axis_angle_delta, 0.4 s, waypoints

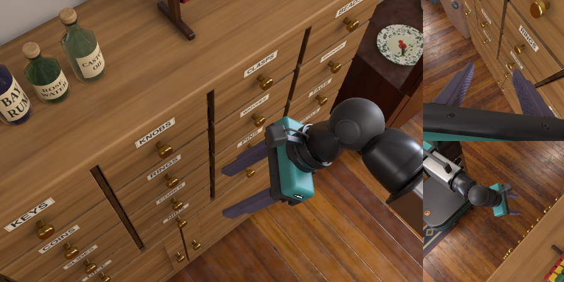R -146 727 1050, -53 33 -78, 60 80 -7, 71. Camera -341 519 1785, 28 37 -89, 79 -61 -1

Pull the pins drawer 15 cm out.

position: 10.2 0.7 -10.6; rotation: 0.25 -0.31 -0.92 21.4; gripper: 5.2
